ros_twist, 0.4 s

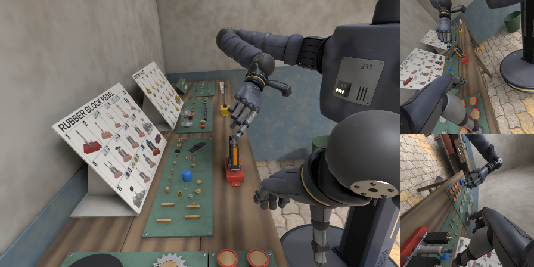R 449 -62 169, 59 -5 -81, 31 93 17, 70, tips 15 -12 123, 15 103 125, 7 43 74, -10 40 66, -22 40 59. L 496 265 140, 1 0 -100, 11 99 0, 96, tips 15 12 123, 21 -106 124, 4 -106 125, -13 -107 122, -28 -104 102. Base. Camera 708 494 447, -24 -87 -42, -95 30 -7

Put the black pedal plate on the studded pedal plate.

right_twist: {linear: {x: 0.012, y: -0.056, z: -0.020}, angular: {x: 0.14, y: 0.06, z: -0.44}}
right_gripper: {position: 0.048}
right_thumb: {thumb_x: 0.000, thumb_y: 0.038, thumb_z: -0.003}
right_index: {index_x: 0.000, index_y: -0.039, index_z: -0.011}
right_middle: {middle_x: 0.000, middle_y: 0.000, middle_z: 0.000}
right_ring: {ring_x: 0.000, ring_y: 0.000, ring_z: 0.000}
right_little: {little_x: 0.000, little_y: 0.000, little_z: 0.000}
left_twist: {linear: {x: 0.000, y: 0.000, z: 0.000}, angular: {x: 0.00, y: 0.00, z: 0.00}}
left_gripper: {position: 0.096}
left_thumb: {thumb_x: 0.000, thumb_y: 0.000, thumb_z: 0.000}
left_index: {index_x: 0.000, index_y: 0.000, index_z: 0.000}
left_middle: {middle_x: 0.000, middle_y: 0.000, middle_z: 0.000}
left_ring: {ring_x: 0.000, ring_y: 0.000, ring_z: 0.000}
left_little: {little_x: 0.000, little_y: 0.000, little_z: 0.000}
cmd_vel: {linear: {x: 0.000, y: 0.000}, angular: {z: 0.000}}
